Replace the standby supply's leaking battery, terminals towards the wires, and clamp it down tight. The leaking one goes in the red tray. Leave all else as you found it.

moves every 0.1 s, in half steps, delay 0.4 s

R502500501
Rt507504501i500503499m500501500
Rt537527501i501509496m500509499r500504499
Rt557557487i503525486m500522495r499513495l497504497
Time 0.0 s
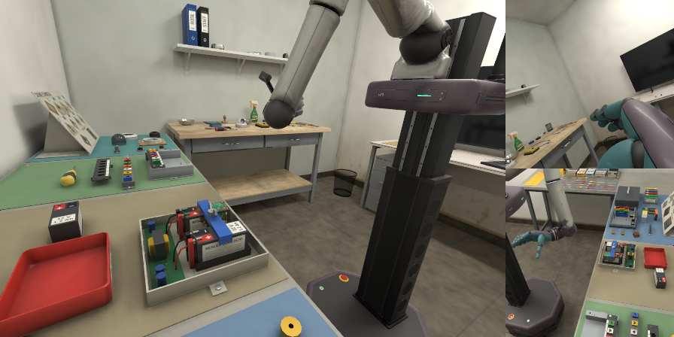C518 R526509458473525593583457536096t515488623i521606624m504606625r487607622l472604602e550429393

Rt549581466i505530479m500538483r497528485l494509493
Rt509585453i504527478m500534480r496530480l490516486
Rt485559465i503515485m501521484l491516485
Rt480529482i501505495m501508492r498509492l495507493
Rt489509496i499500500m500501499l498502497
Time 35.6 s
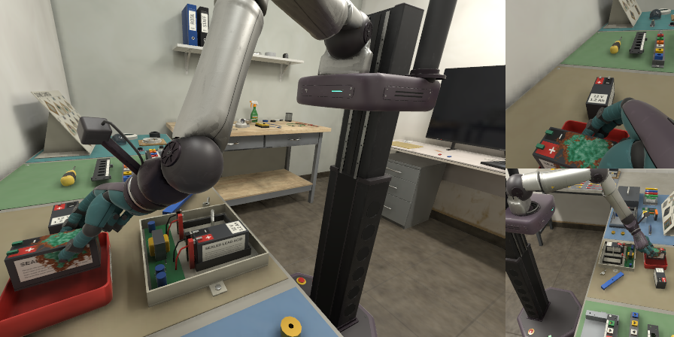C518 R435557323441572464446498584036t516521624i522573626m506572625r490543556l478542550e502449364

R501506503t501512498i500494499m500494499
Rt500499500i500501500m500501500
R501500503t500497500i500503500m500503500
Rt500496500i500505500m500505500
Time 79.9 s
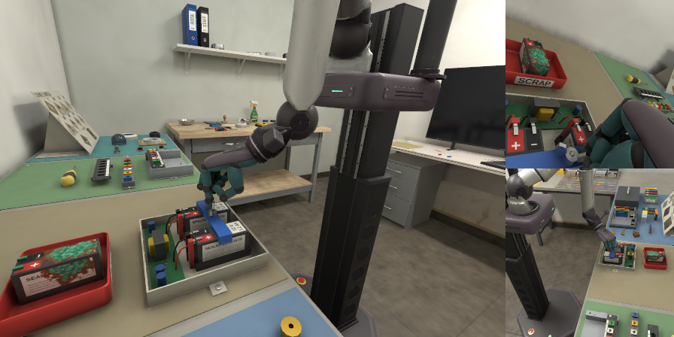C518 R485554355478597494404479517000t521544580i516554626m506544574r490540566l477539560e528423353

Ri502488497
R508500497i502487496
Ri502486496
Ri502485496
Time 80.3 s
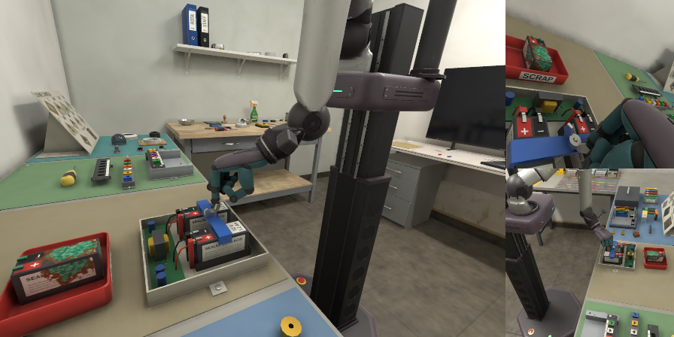C518 R488554354478597494404479517000t521544580i515559627m506544574r490540566l477539560e530423353

R509500495i503484495
R510500491
R514500488i502488496
R514500486i502487495
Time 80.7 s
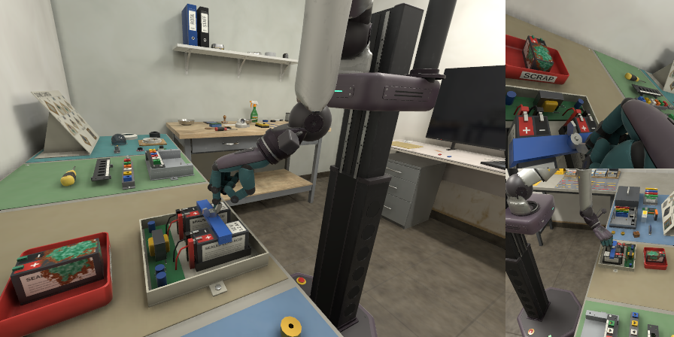C518 R489554354478597495404479518000t521544580i516557627m506544574r490540566l477539560e530423353

R514500486i502485495
R512500488i503483494
R512500488i503483494
R512500486
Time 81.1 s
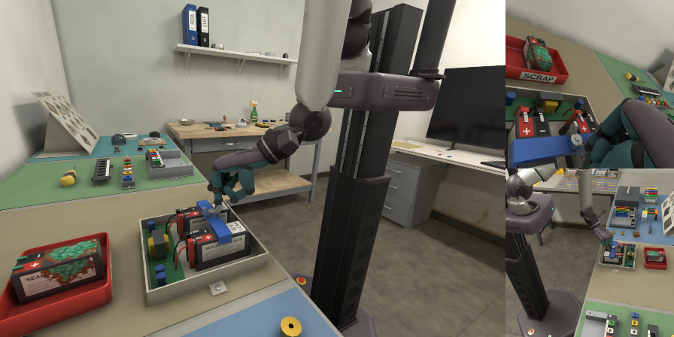C518 R488554354478597495404479518000t521544580i516554626m506544574r490540566l477539560e531423352

R509500493i503483493
R504500506i503482493
R496496514
R492490514i501482492
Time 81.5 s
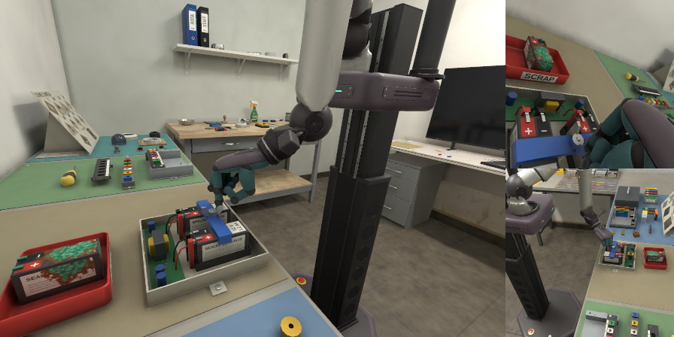C518 R489554353478597495404479518000t521544580i516552626m506544574r490540566l477539560e531423352

R494472510i501485493
R497448507i501488494
R511422505i502491495
R530406506i500499500
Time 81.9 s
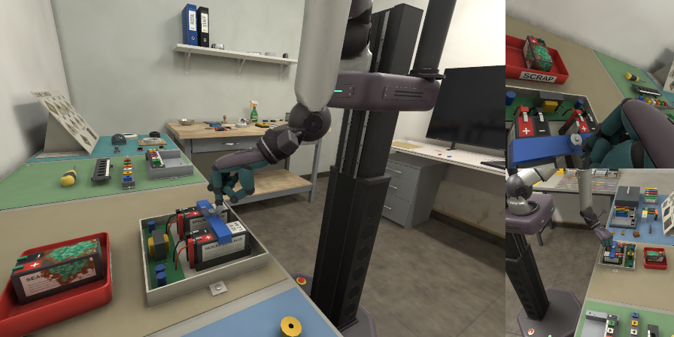C518 R488554354478597495404479518000t521544580i519547624m506544574r490540566l477539560e530423353

R551400508i499506503
R563402509i499507503
R562416508i499507503
R551434508
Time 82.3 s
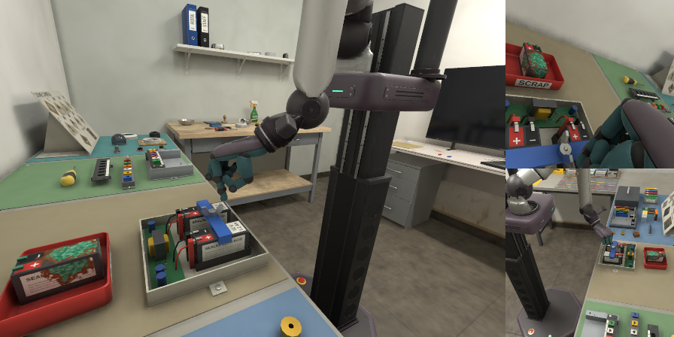C518 R487547355478597494404479517000t521543581i519537620m506544574r490540566l477539560e531415356

R534458508i499504501
R517478505
hold
Ri500502501
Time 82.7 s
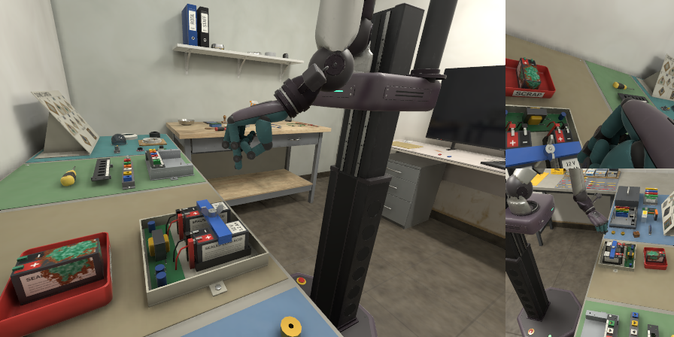C518 R497530356478597494404479517000t521543581i518544623m506544574r490540566l477539560e540399366

Ri500502501
hold
Rt500501503i499504501m500500501
Rt499498520i498519504m499501513r500499506l500500502
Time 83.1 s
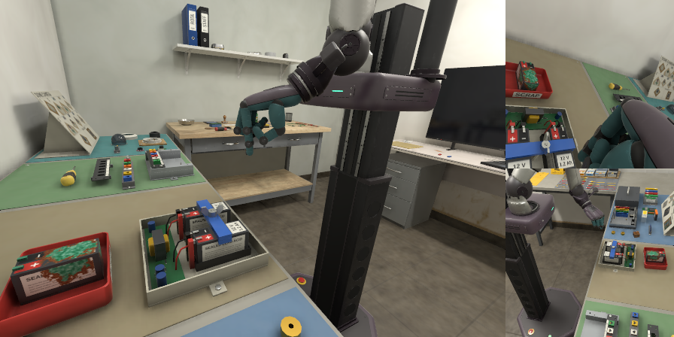C518 R501525357478597494404479517000t521544580i518545624m506544574r490540566l477539560e544394370

Rt496479539i499539504m498513534r499500526l501498517
Rt495455538i502549500m498542546r498526550l499513541
Rt496452521i504539496m499553534r498563546l493546544
Rt498466504i504523495m500545514r498564525l494565522
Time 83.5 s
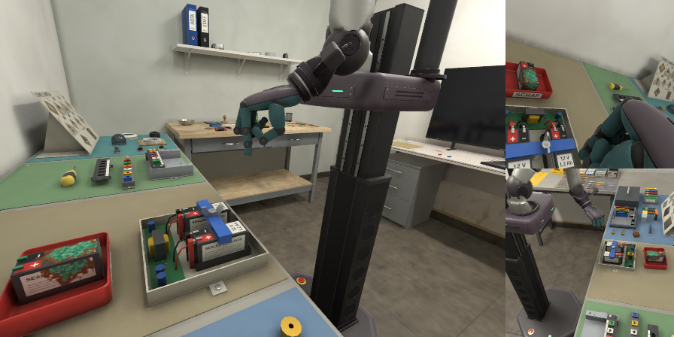C518 R501525357478597494404480517000t521544583i517549625m506543576r490540566l477539560e544394370

Rt499483498i503511497m500525501r500534504l497546502
Rm500511500r500513498l500523493
Rr500505499l500508496
hold
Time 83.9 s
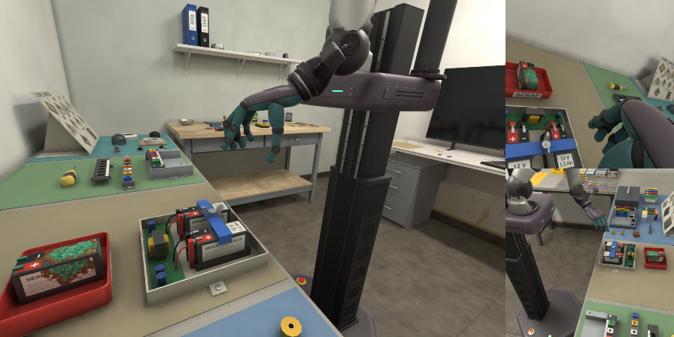C518 R501525357478597494404480517079t516499625i519597627m504589625r488582623l474568608e544394370

hold
hold
hold
hold
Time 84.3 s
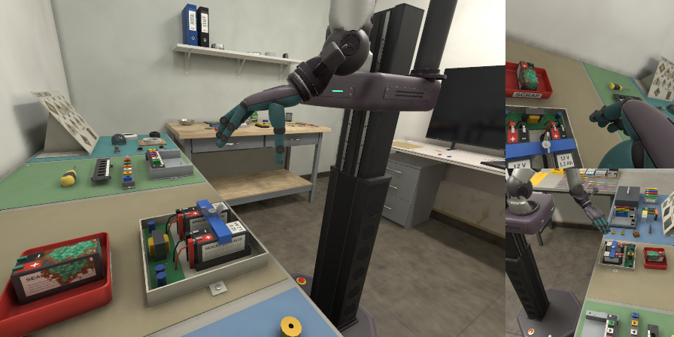C518 R501525357478597494404480517096t515488623i521604625m504606626r488606622l472604603e544394370

hold
hold
hold
hold
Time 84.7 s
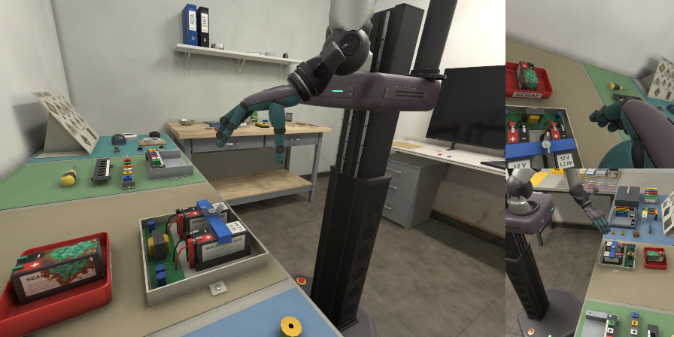C518 R501525357478597494404480517096t515488623i521604625m504606626r488606622l472604602e544394370

hold
hold
hold
hold
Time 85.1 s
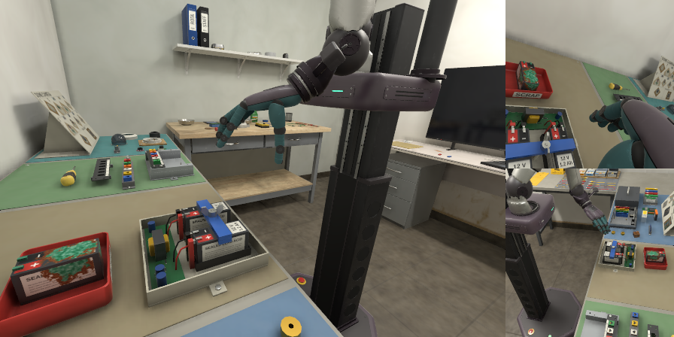C518 R501525357478597494404480517096t515488623i521604625m504606626r488606622l472604602e544394370

done
